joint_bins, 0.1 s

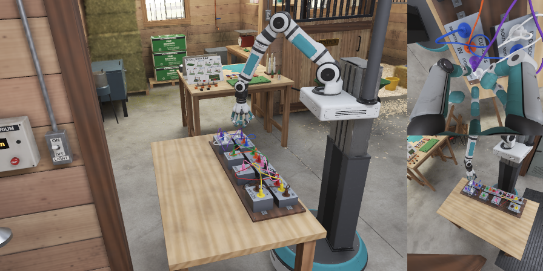R joints 25 40 115 1 25 34, 484 -196 142, 0 0 -100, 50 -86 0, 42, tips 0 -25 143, 26 -8 108, 18 25 147, -18 25 147, -26 -8 108. Torso joints 882. Base. Camera 715 1541 891, 0 -91 -42, -100 2 -5

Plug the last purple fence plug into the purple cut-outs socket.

128 134 125 128 124 128 73 128 128 128 128 128 128 128 128 128 128 128 128 128 128 128 128 128 128 128
